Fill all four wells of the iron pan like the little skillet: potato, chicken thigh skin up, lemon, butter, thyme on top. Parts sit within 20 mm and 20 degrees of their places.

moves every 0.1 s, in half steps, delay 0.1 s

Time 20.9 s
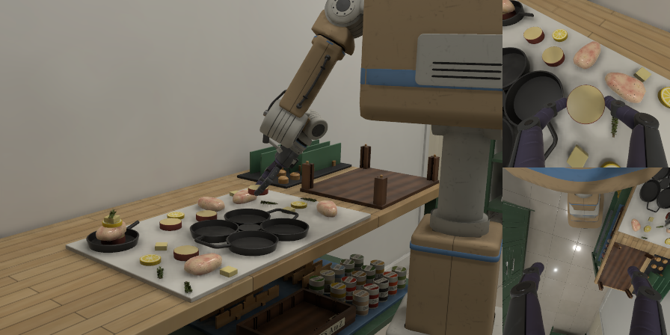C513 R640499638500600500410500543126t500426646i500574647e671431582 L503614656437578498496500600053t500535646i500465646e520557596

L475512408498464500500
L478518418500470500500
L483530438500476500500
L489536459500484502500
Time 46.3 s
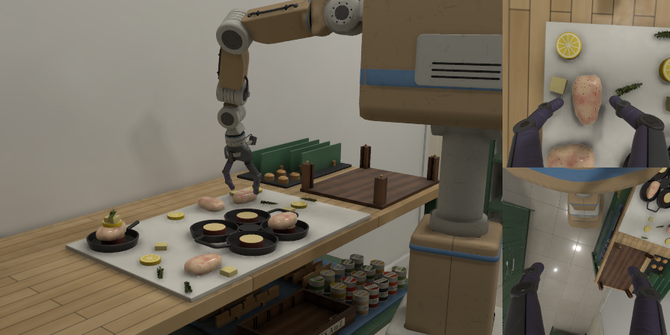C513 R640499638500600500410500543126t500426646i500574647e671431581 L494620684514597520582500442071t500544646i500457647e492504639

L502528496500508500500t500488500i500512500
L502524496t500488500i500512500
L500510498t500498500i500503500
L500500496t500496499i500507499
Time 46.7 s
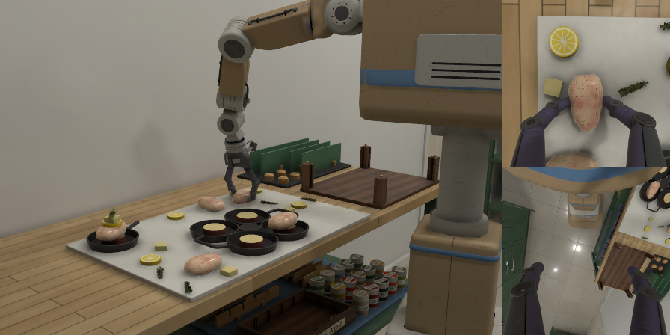C513 R640499638500600500410500543126t500426646i500574647e671431581 L494625684515597519580500440046t500531646i500468647e493509639

Lt500495498i500507498
Lt500493498i500509498
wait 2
L502494496500502500500t500494499
L501480490500506500500
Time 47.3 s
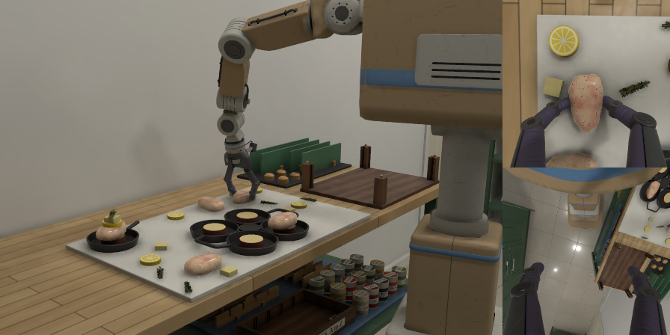C513 R640499638500600500410500543126t500426646i500574647e671431581 L494625684515597519579500439045t500531646i500469646e493510639

L502462482500516500500
L503452455500542500500
L503454425500570500500
L505466405500590500500
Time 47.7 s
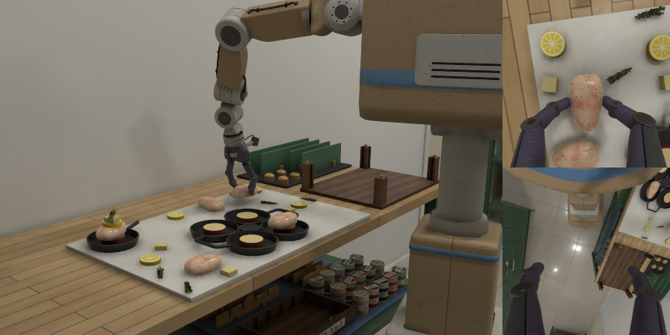C513 R640499638500600500410500543126t500426646i500574647e671431581 L494617675519597514559500419045t500531646i500469646e491498639

L506478395500600498500
L508488390500608498500
L506492393500608498500
L508494390500608500500
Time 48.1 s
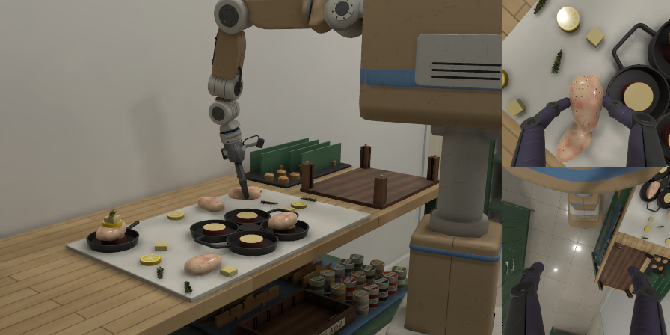C513 R640499638500600500410500543126t500426646i500574647e671432581 L495615653524597497488500401045t500531646i500469646e491492639

L508492392500606500500
L510492392500606500500
L509494390498606500500
L509494390498606500500
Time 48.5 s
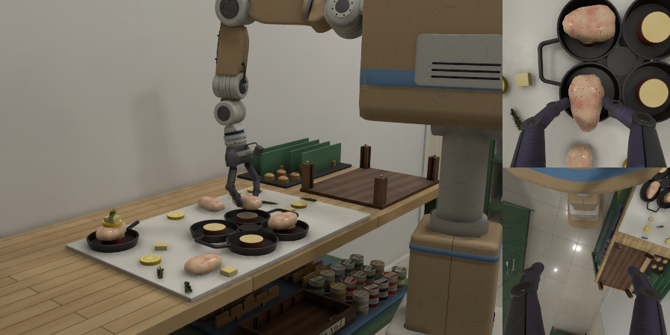C513 R641499638500600500410500543126t500426646i500574647e671431581 L497614631516597482423500436045t500531646i500469646e492489640

L509494390500606500500
L509494390500606500500
L511494388500608500500
L512496392498604500500
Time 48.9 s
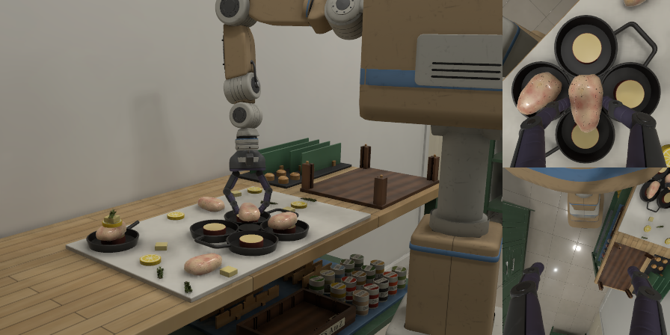C513 R640499638500600500410500543126t500426646i500574647e671432582 L498614611501597476400500497045t500531646i500469646e492490640

L510502398498596500500
L508512413500582500500
L505520435500560500500
L502522462500534500500
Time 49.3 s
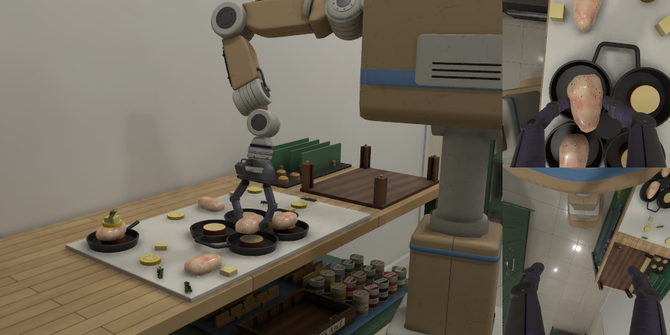C513 R641499637500600500410500543126t500426646i500574647e671432582 L500616592487597480418500557045t500531646i500469646e489500635

L502520486500514500500
L502512498
L502506500
hold
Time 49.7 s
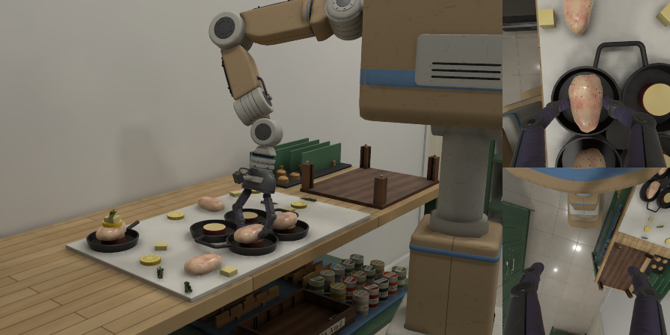C513 R640499638500600500410500543126t500426646i500574647e671432582 L500620589484597481424501565045t500531646i500469646e488506630

hold
Lt500496499i500506499
L502496498t500499500i500502500
L502494498t500501500i500499500
L500490496t500503500i500497500
L495478491500502502500t500505500i500495500
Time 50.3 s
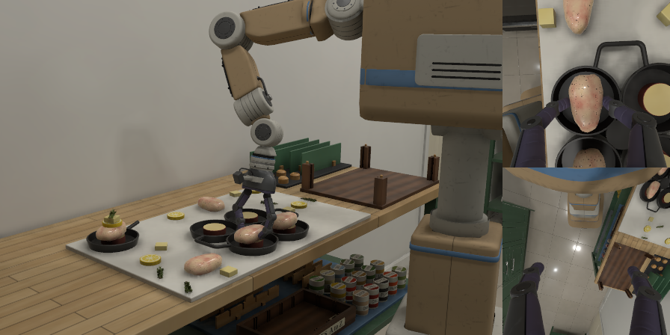C513 R640499638500600500410500543126t500426646i500574647e671432582 L500619589485597481424501565048t500532646i500468646e488505630

L488468479498502502500t500512500i500488500
L469470455495504507500i500490500
L450480431491506509500t500507500
L438492415489508511500
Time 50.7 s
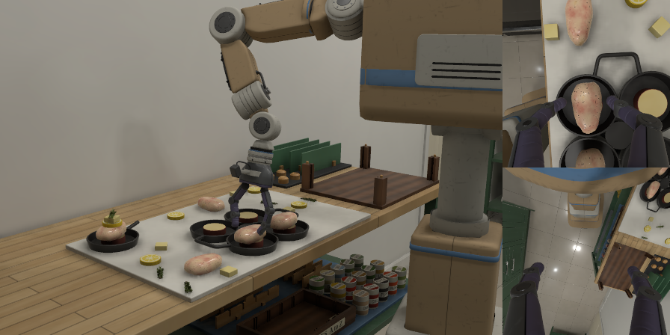C513 R641499638500600500410500543126t500426646i500574647e671432582 L497615585482596479425500566066t500542646i500459647e488503631

L433502409487508512500
L433508405487508514500
L438512413487508514500
L450518429489508511500
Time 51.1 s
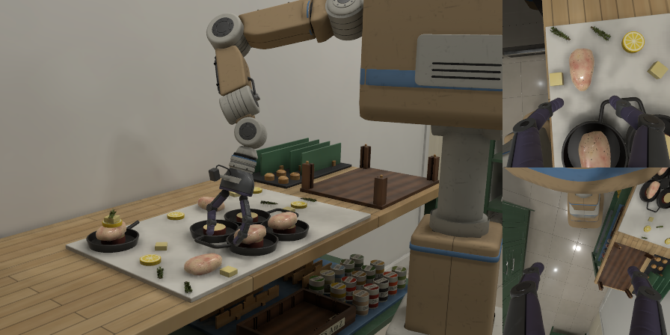C513 R640499637500600500410500543126t500426646i500574647e671432582 L481615565472592472429500571071t500544646i500457646e486511621

L464522450493506507500
L481518472496502504500
L492510487
hold
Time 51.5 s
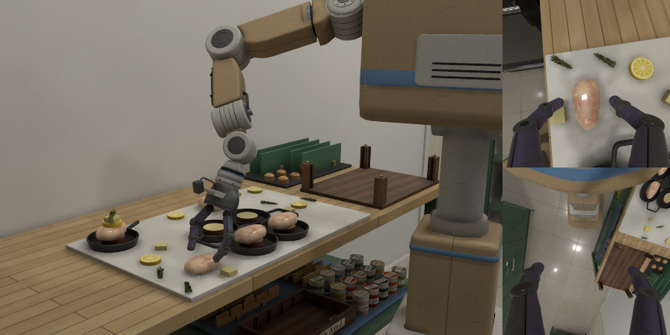C513 R640499637500600500410500543126t500426646i500574647e671432582 L474620556467589469432500573071t500544646i500457646e487515616

hold
hold
hold
L504514500t500494500i500506500e506516501
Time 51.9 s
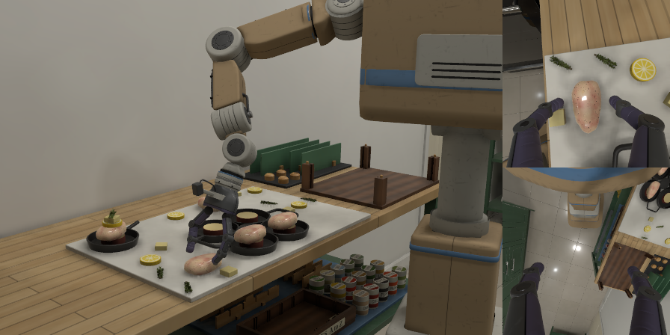C513 R640499637500600500410500543126t500426646i500574647e671432582 L474620555467589469431500573071t500544646i500457646e487515615

L504530502t500488500i500512500
L504528502t500488500i500512500
L502512500t500488500i500512500
L502502498t500498500i500503500
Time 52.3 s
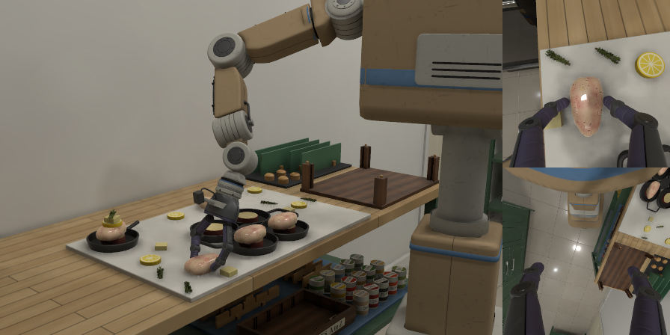C513 R640499637500600500410500543126t500426646i500574647e671431582 L474625556467589469431500573049t500533646i500467647e488519615

Lt500496499i500507499
hold
Lt500493498i500509498
Lt500494499
L502496500
L502482504
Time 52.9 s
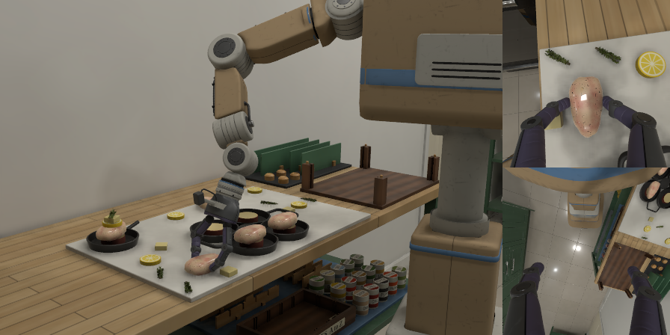C513 R640499637500600500410500543126t500426646i500574647e671431582 L475625556467589469431500573045t500531646i500469646e488519615

L501466510
L502454532
L502452556500498500500
L503458582500496500500
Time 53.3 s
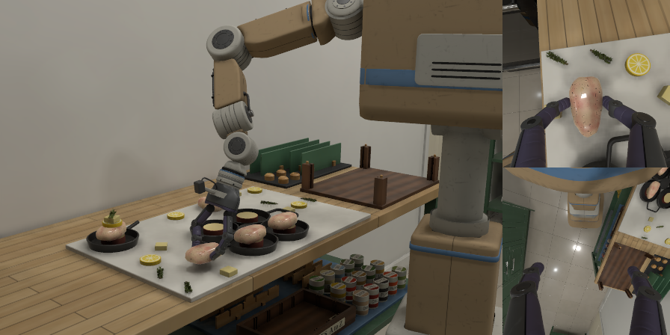C513 R640499637500600500410500543126t500426646i500574647e671431582 L475619561467589469431500573045t500531646i500469646e487515619

L505468596500494500500
L506476604500494500500
L506482604500494500500
L504488604500494500500
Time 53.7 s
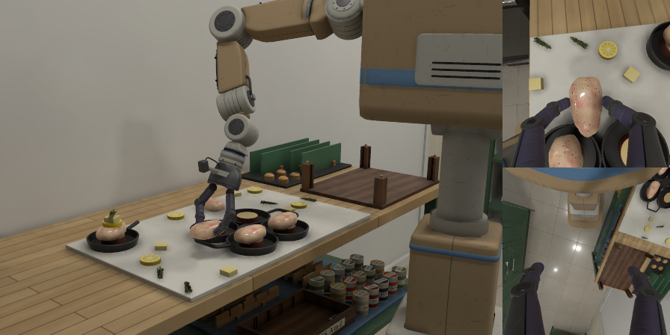C513 R640499638500600500410500543126t500426646i500574647e671431582 L475612584468589467428500570045t500531646i500469646e489500634

L504490602500494500500
L503498598500494500500
L506506584500496500500
L503522564500496500500
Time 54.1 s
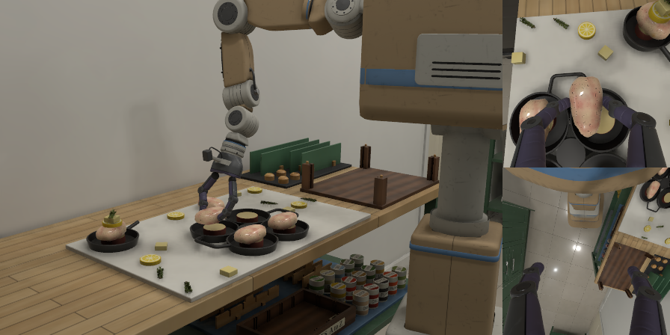C513 R641499638500600500410500543126t500426646i500574647e671431582 L476612604470589466426500567045t500531646i500469646e490495638

L503532542
L502532520
L503522506
L502512498
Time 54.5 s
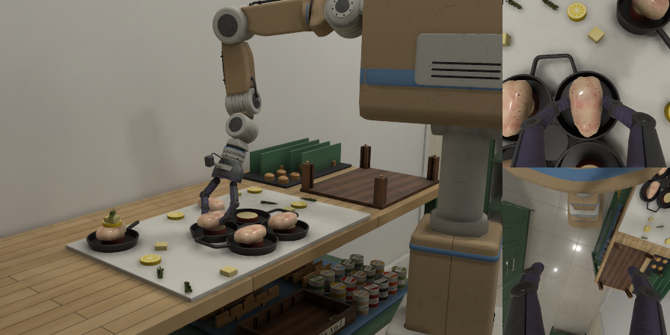C513 R640499638500600500410500543126t500426646i500574647e671431582 L476619610470589465425501566045t500531646i500469646e490501636

L502506498
hold
hold
hold
Lt500496499i500506499
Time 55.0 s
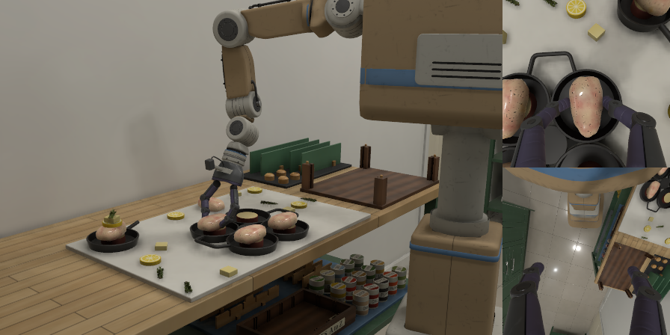C513 R641499638500600500410500543126t500426646i500574647e671431582 L476620610470589465425500566045t500531646i500469646e490502636

L500496496t500499500i500502500
L500494496t500501500i500499500
L500490498t500503500i500497500
L500478502502496500500t500505500i500495500
L501464508502490500500t500512500i500488500
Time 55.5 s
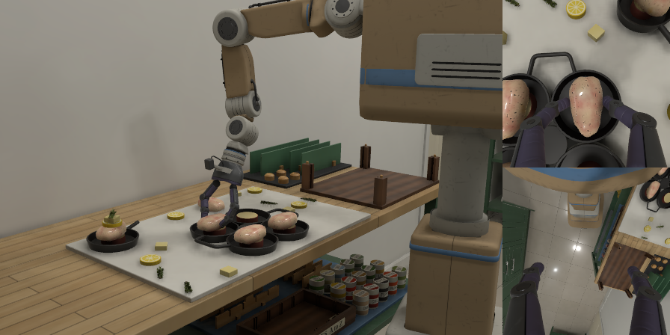C513 R640499638500600500410500543126t500426646i500574647e671431582 L476619610470589465425500566048t500533646i500468647e490501636

L497456530507472495500i500490500
L493458557513452492500t500507500
L487470582519432490500
L487482596523420489500
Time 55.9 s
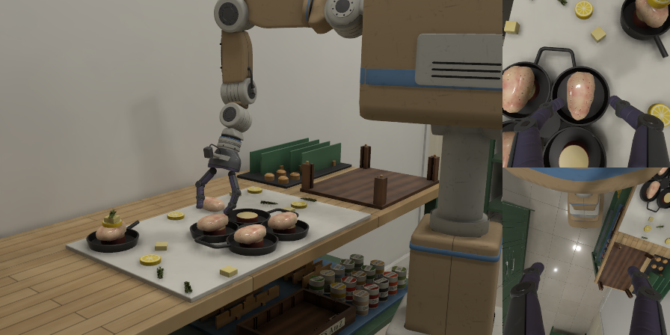C513 R641499638500600500410500543126t500426646i500574647e671431582 L475611619482592466411499545070t500544646i500457647e492490640

L485492600525414493500
L487500600526414499500
L489504600527414503500
L493506597527414507500
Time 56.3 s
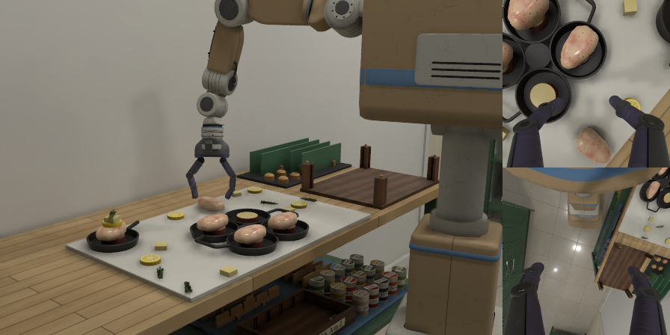C513 R640499638500600500410500543126t500426646i500574647e671431582 L473611641502598478401499485071t500544646i500457646e491491639

L493512595525416509500
L494520587521424512500
L497528563515444510500
L498534538511464509500
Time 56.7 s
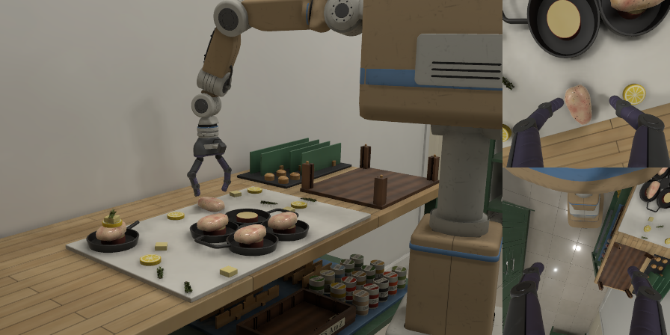C513 R641499638500600500410500543126t500426646i500574647e671431582 L471615661503600496425500434071t500544646i500457646e491498638

L500526516505482506500
L500512504502494502500
hold
hold
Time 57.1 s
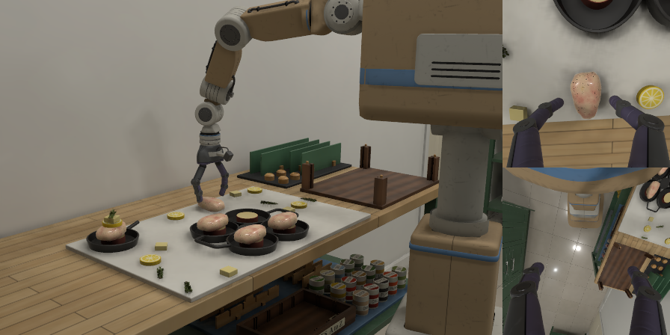C513 R640499638500600500410500543126t500426646i500574647e671431582 L471620665501600500433500426071t500544646i500457646e491503638

hold
hold
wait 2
L502494496
hold
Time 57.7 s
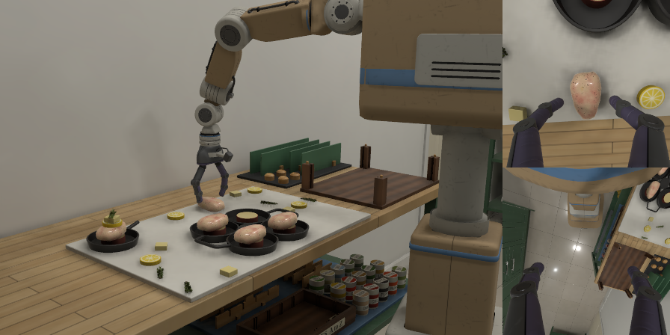C513 R640499638500600500410500543126t500426646i500574647e671431582 L471620665500600500433500426071t500544646i500457646e491503638

hold
hold
L502514496t500488500i500512500
L502530496
L502526496t500488500i500512500
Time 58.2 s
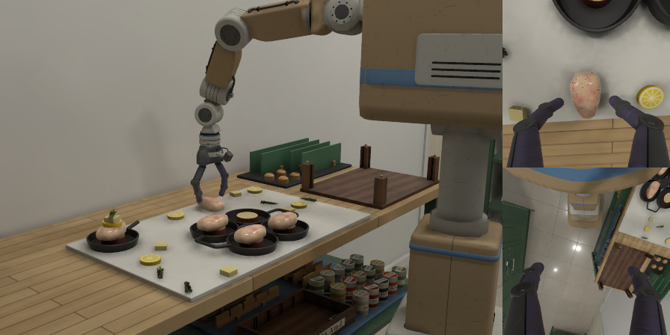C513 R641499638500600500410500543126t500426646i500574647e671431582 L470621665500600500433500426067t500542646i500459647e491504638

L500510496t500496500i500504500
L502500498t500496499i500506499
L502498498t500495499i500508499
hold
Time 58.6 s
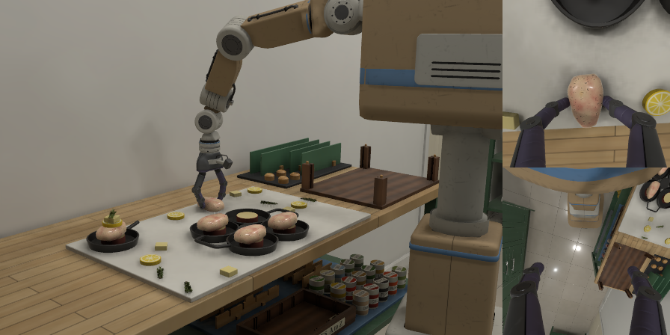C513 R641499638500600500410500543126t500426646i500574647e671431582 L470625665501600500433500426047t500532646i500469646e492508638

Lt500494499i500508499
hold
L502494496t500494499
L503480494500504500500
L509464487500512500500
L523454469500536500500
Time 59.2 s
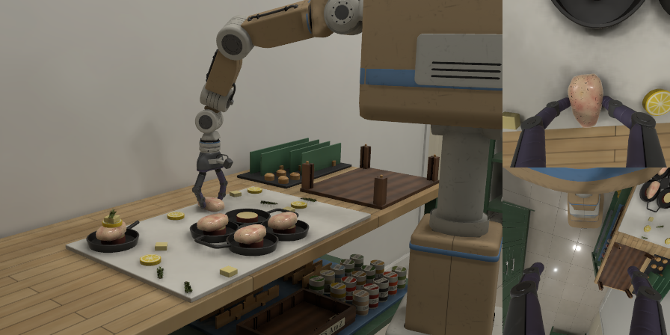C513 R640499638500600500410500543126t500426646i500574647e671431582 L471623665500600500431500427045t500531646i500469647e491504638

L539452451500562500500
L549460436500584500500
L554474431500594500500
L558484429500596498500
